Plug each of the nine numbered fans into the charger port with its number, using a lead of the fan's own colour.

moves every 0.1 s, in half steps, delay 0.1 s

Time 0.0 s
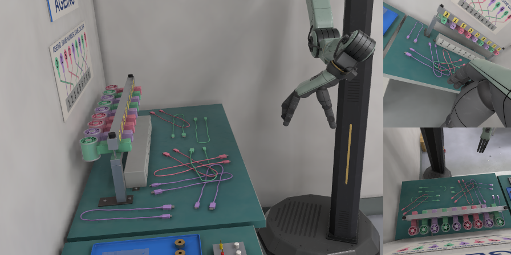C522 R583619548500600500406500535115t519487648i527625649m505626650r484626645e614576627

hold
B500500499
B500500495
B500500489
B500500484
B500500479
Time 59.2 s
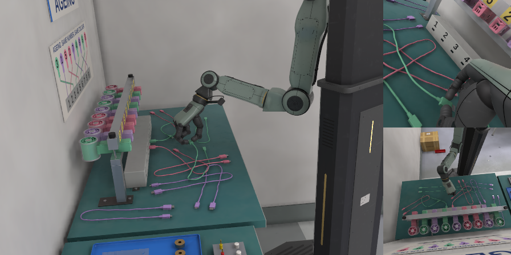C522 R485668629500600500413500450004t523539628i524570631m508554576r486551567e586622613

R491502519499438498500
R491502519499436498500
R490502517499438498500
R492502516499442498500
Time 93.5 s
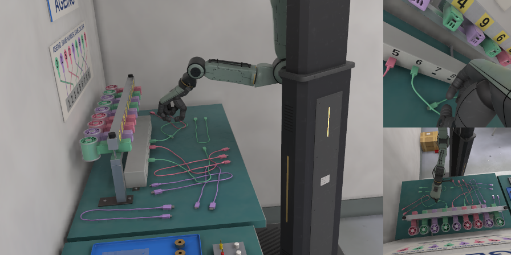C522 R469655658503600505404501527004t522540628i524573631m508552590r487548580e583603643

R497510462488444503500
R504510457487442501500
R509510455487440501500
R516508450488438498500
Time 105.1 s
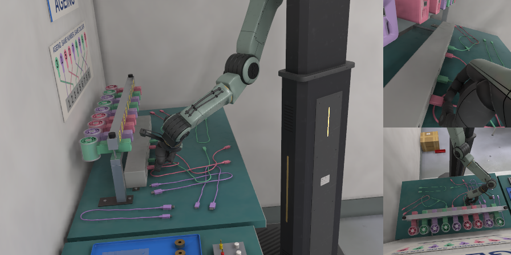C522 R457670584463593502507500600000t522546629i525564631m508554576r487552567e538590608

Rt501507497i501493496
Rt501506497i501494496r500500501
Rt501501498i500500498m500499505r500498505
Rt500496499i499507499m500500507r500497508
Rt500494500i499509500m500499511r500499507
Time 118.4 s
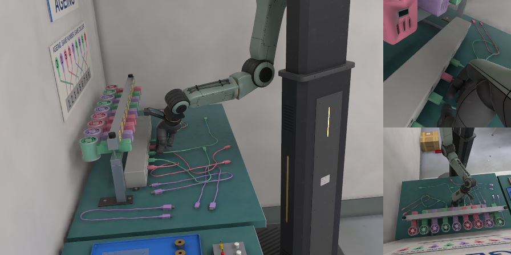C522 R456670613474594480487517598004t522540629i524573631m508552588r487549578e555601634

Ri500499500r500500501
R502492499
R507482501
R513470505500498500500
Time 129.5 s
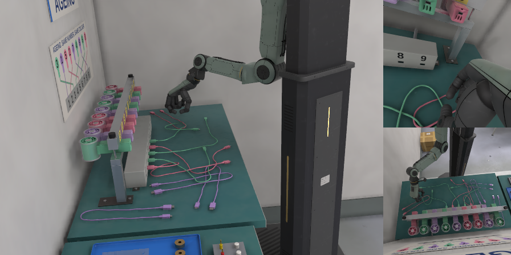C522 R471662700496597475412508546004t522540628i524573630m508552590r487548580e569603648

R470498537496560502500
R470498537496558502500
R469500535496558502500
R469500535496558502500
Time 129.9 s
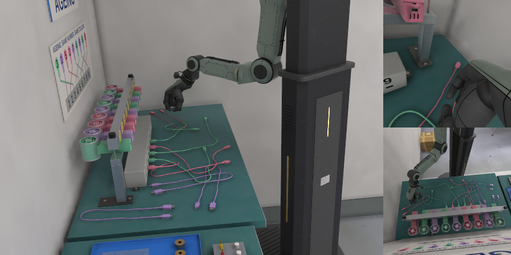C522 R464662708484596475440511579004t522540628i524573630m508552590r487548580e565603650

R469498535494556502500
R469500535494556502500
R469500535497558503500
R467500536497560503500
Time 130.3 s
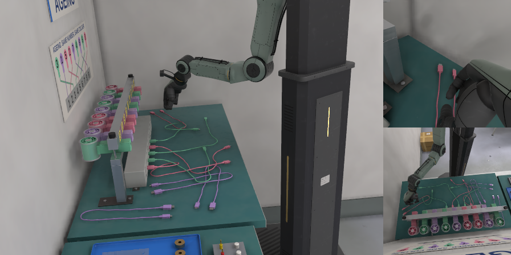C522 R457662716472594480479514597004t522540628i524573630m508552590r487548580e558601653

R466500538497562503500
R464500539497562503500
R464500537498562505500
R465500536498560505500
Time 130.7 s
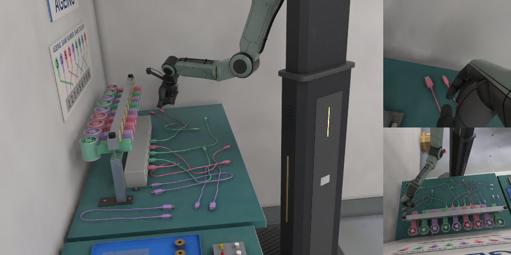C522 R449662724463593493524517596004t522540628i524573630m508552590r487548580e545598658

R470502532498552505500
R473506529500544504500
R476514525501534502500
R479518522501524502500
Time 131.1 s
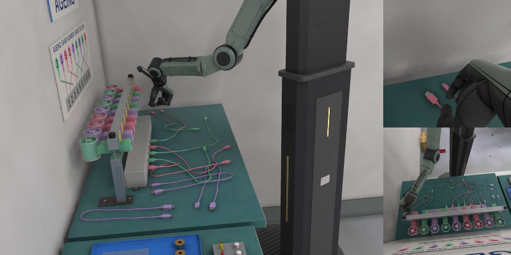C522 R442663732459591507557520580004t522540628i524573630m508552590r487548580e529591664

R488526512
R495526504
R500514500500500500500
hold
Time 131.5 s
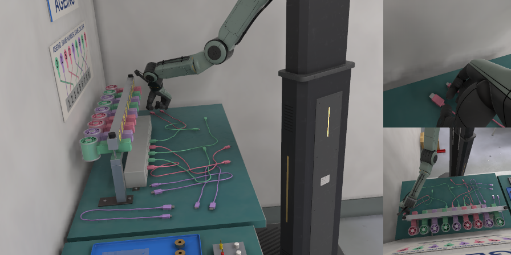C522 R439668734459591510562520576004t522540628i524573630m508552590r487548580e521585668

R500500500
hold
hold
R501514502
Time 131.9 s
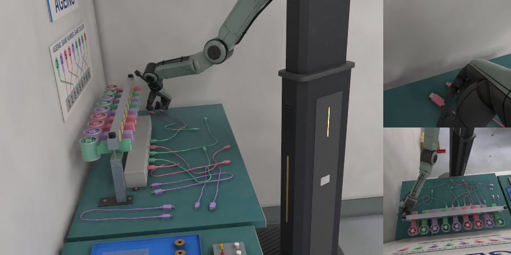C522 R439668734459591510562520576004t522540628i524573630m508552590r487548580e521585668

R500526504
R500526504
R501522502
R502516499
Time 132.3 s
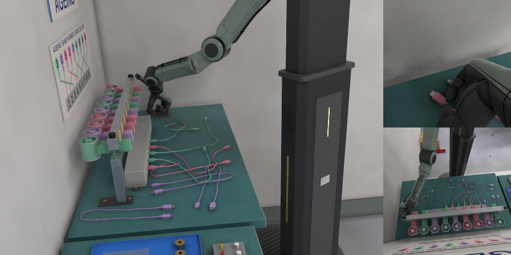C522 R439673735459591510562520576003t522540628i524572630m508552590r487548580e518583670

R501514497i499501502
hold
Ri499502503
Ri499503504
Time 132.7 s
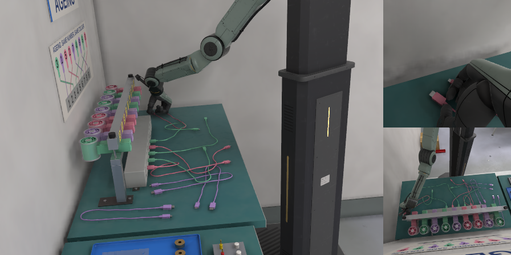C522 R439674735459590511562520576003t522540628i524571628m508552590r487548580e517582670

hold
Ri499504505
R501510497i498505505
R500498496
R498486496i498506505
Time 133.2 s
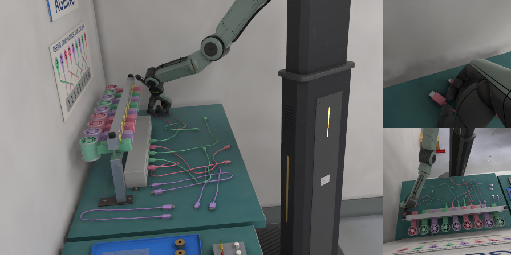C522 R440673735459590511562520576002t522540628i525571629m508552590r487548580e517582670

R499476498
R500472500i500502500
R502482499i501498497
Ri501497497
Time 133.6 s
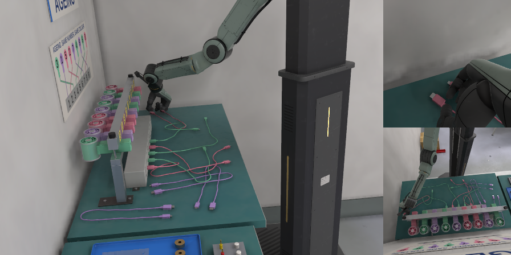C522 R439669735459591510562520576005t522540628i523576634m508552590r487548580e520584669

hold
hold
hold
R501502502i500499500
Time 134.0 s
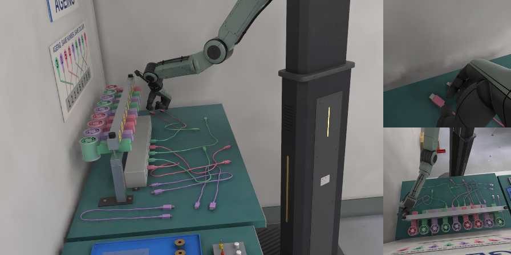C522 R439668735459591510562520576004t522540628i524574631m508552590r487548580e520585668

R500512500507498495500
R500520500511498491500
R499522498508498492500
R500520500
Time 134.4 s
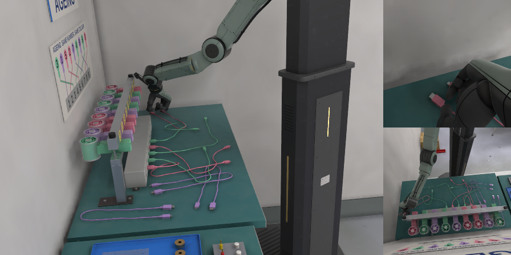C522 R440671735462591513562515577003t522540628i524573631m508552590r487548580e518583669

R503514501
R503510501
hold
Ri499502502
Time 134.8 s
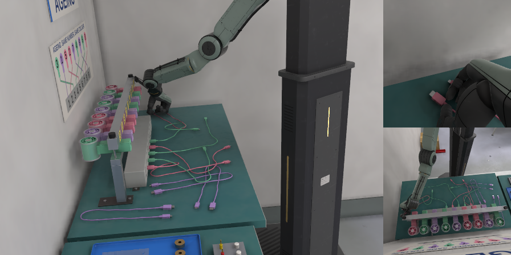C522 R440674735463592515562513577003t522540628i524571629m508552590r487548580e515580669

Ri499503502
hold
Ri499504503
hold
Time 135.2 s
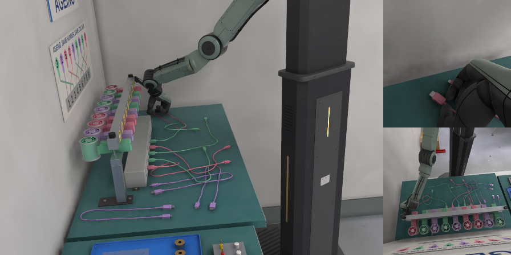C522 R440674735463592515562513577003t522540628i524571629m508552590r487548580e515580670

R502500499
R502498499i499504503
R504500498i499504503
R504504498
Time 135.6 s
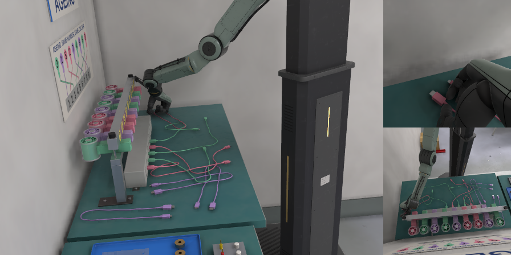C522 R440673735463592514562513577003t522540628i524573631m508552590r487548580e516581669

R504508498
R501512497
R499512498i500500501
R502510499
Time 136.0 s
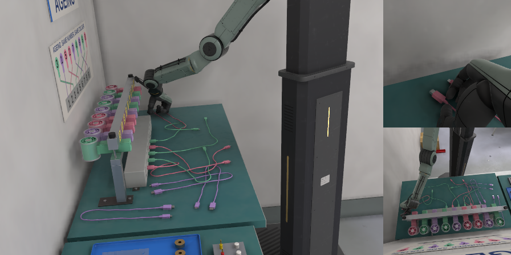C522 R440674735463592515562513577004t522540628i524575632m508552590r487548580e516581669

R503506501i499500500
Ri499500500
hold
hold
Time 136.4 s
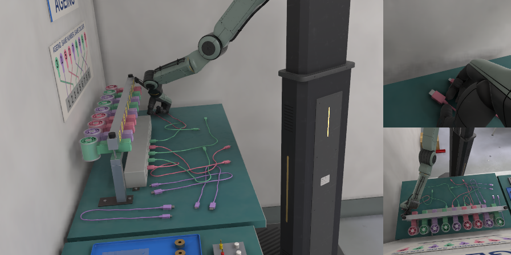C522 R440674735463592515562513577004t522540628i524573631m508552590r487548580e515580669

Ri500501500
Rt500502501i500497500
Rt500504501i501495500
R502504499t500504500
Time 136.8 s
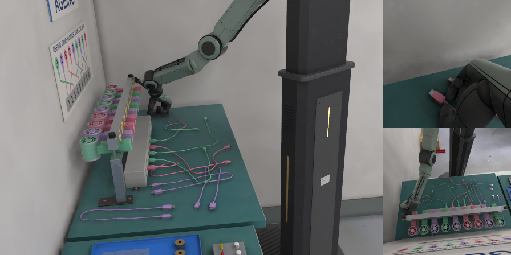C522 R440674735463592515562513577002t522541629i524572631m508552590r487548580e515580669

Rt500504500i501495500
Rt500504499i500495500
Rt500500499i500499499
Rt500502498i500498498m500500498r500501498
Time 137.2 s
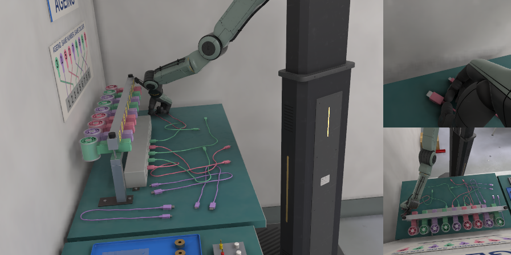C522 R440675735463592514562513577000t522545629i525566631m508552590r487548580e515581669

Rm500500496r500500496
Rt501504499i501496499
R500500500m500500496r500500496
Rt500503499m500500496r500500497
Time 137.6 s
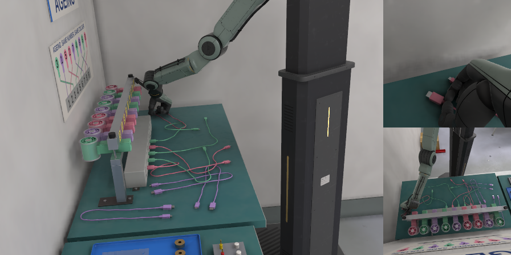C522 R440675735463592514562513577000t522546628i525565630m508552586r487548576e515581669

R500502500m500500496r500500497
Rm500500496r500501497
Rt500504499m500500496r500501497
R500500500t500505498i500496498m500500496r500501497
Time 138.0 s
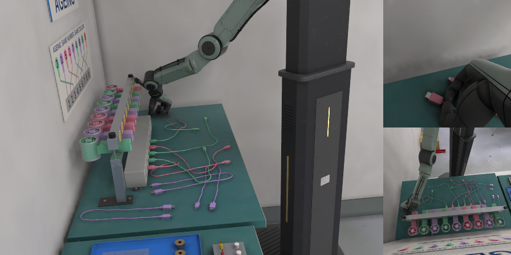C522 R440675735463592514562513577000t522546628i526564630m508552581r487549572e515580669

R500494500i501495498m500500497r500501497
R500488500t500503498i500497498m500501497r500501497
R500482500t501503498r500501498
R500482500i500497498r500501499
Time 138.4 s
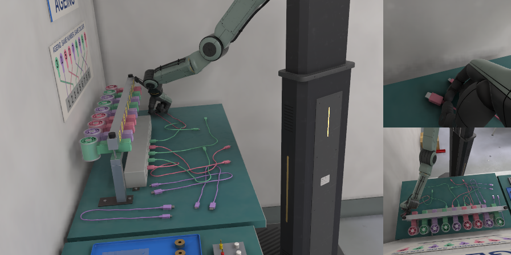C522 R440673735463592514562513577000t522546628i525565630m508553577r486550569e516581669

R500480500
R500482500
R500490500
hold
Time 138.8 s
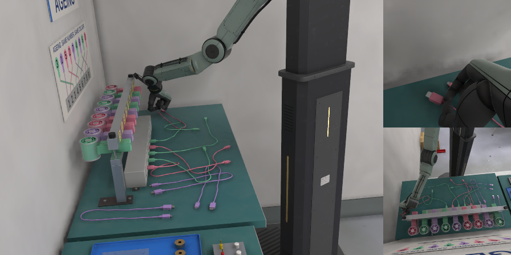C522 R440669735463592514562513577000t522546628i525565630m508553576r486551568e519583668

hold
R502480504
R504466500
R521484478t501504499i501496499
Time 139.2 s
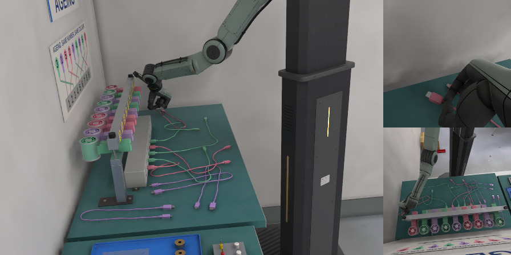C522 R440666735463592514562513577000t522546628i525565630m508553576r486551568e520584667

R535510450t501505498i501495498
R541518426t501506497
R538512410t501507496i501494496
R538506404500496500500t501508496i501493496r500501499
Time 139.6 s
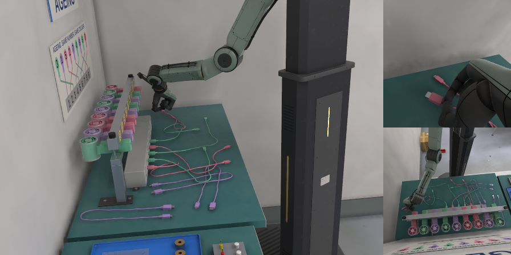C522 R448667723463592514562513577000t522546628i525564631m508553576r486551568e530591661

R535502403499490498500
R531500409498480496500
R526498417498470496500m500501499
R522498428498466496500
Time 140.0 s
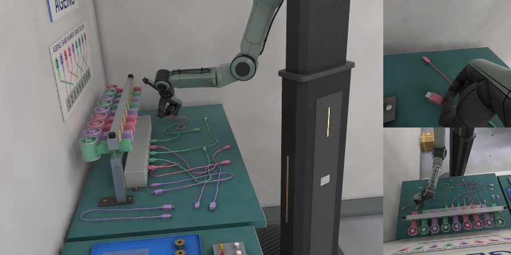C522 R455667703463592510554512584000t522546628i525564631m508553576r486552567e544598651

R519498438500464496500
R516498445500464496500
R513498449498464496500
R512498451498464496500
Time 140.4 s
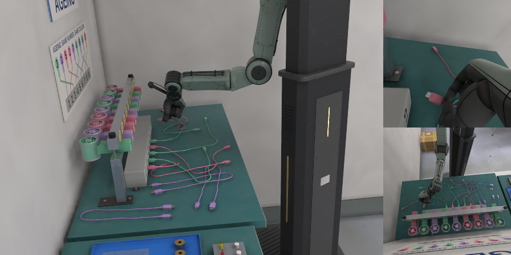C522 R459667689465594501530510595000t522546628i525564631m508554575r486552567e558602646

R508498453501466497500
R507498456501466497500
R506500456501466497500t501506497i501495497
R498506460501468497500i501494497
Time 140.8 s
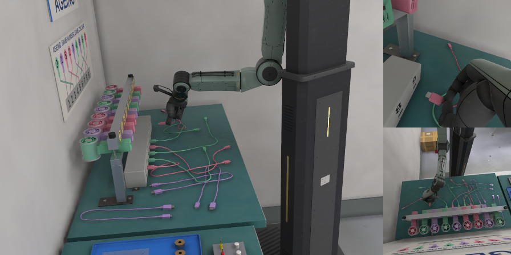C522 R461666678468595493504509600000t522546628i525564631m508554575r486552567e567603644

R488512462501474497500i501495497
R481516475499484498500t501503498i501497498
R478518490m500500501
R486512497
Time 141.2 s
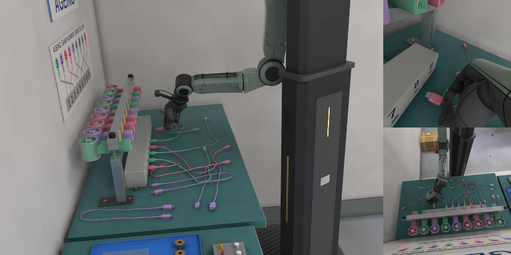C522 R459669671472595489488508599000t522546628i525564630m508554575r486552567e569603644

Rr500499501
hold
hold
R497500499503506503500
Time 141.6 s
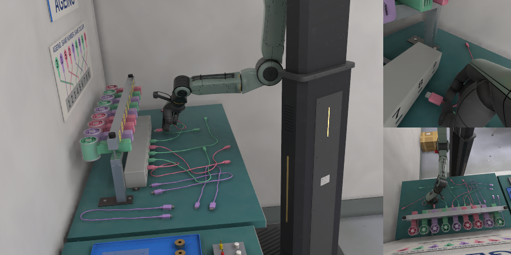C522 R458670671472595488488509599000t522546628i525564630m508554576r486551568e567603644

R493498499506510504500
R491498499505508502500
R491500499
hold
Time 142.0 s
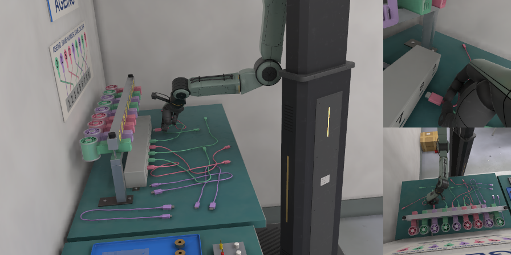C522 R456670671469595493493505600000t522546628i525564630m508554576r486551568e566603644

hold
hold
R497500499498498501500
R494498500
R491498499
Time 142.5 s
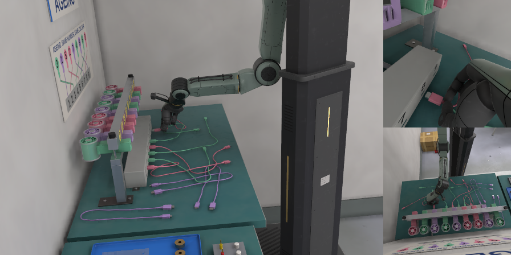C522 R456670671469595492493506600000t522546628i525564630m508554576r486551568e565603644

R488500498
R488500498
R488500498
R484498498i500496498
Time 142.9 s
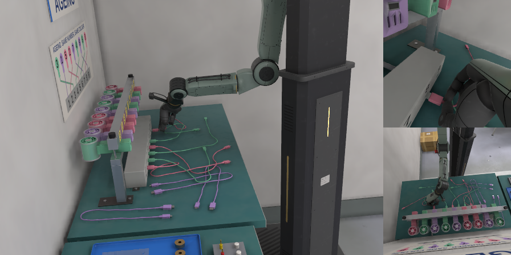C522 R454670671469595492492506600000t522546628i525564630m508554576r486551568e563603644

R480498498t501505498
R479498496t501506498i501494497
R476498495i501493496r500501499
R478498494t502507497
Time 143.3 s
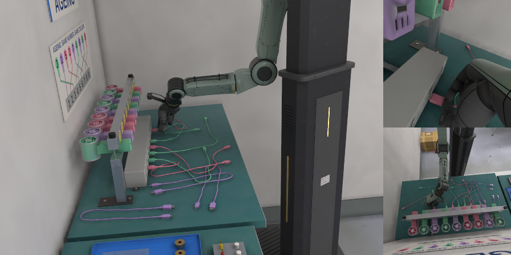C522 R452670671469595492493506600000t522547628i525565630m508554576r486551568e561602644

Rt502508496i502492495
R495498498
R503498501m500500499
R505500502
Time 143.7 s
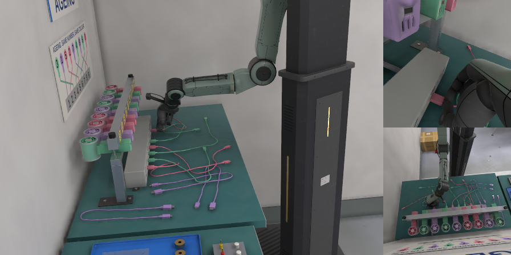C522 R451670670469595492493506600000t522547628i525565631m508554576r486552567e560602644

R505500502
Rt501507497i501492496
Rt501508496i501491495
hold
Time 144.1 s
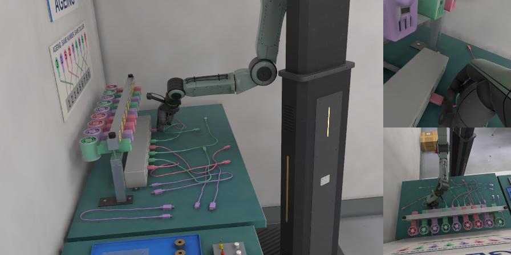C522 R451670671469595492492506600000t523547628i526565631m508554575r486552567e561602644

Ri501492495
Rt500506497i501494497
Rt500502499i500498499
Rt500499500i501500500
Ri500501500
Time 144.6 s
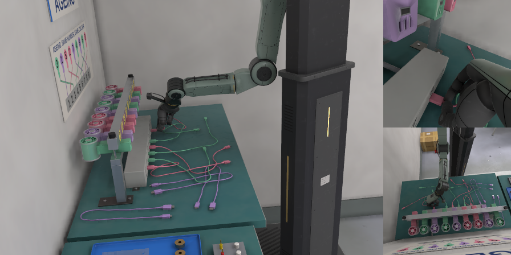C522 R451670671469595492492506600000t523547629i525565631m508554575r486552567e561602644

Rt500499500i500502500
Rt500498500
Rt500496500i499505500m500499505r500498504
Rt500494500i499506500m500498509r500497507
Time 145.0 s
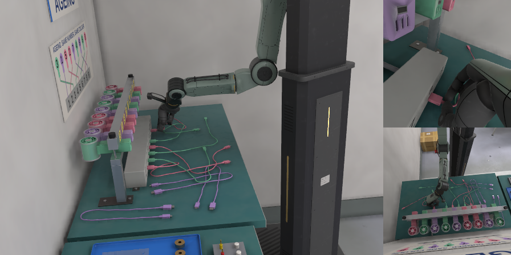C522 R452670671469595492492506600000t523545629i525567631m508554575r486552567e561602644

Rt500496500m500499510r500497509
Rm500499508r500498508
Rm500500503
Rm500500503r500500503
